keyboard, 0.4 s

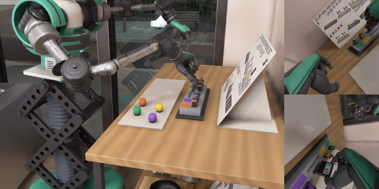R 206 357 1138, 60 77 -22, 27 7 96, 25, tips 15 19 124, 15 73 125, 6 45 63, -10 42 56, -22 42 51. L 190 286 1458, 0 100 0, -90 0 44, 28, tips 15 -17 124, 15 -77 125, 7 -43 74, -10 -40 66, -22 -39 60. Base. Camera 1312, 0 34 94, 100 1 0

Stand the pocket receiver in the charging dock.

R> d13 f7 s2 k1 q1 l3 x15 L> x1
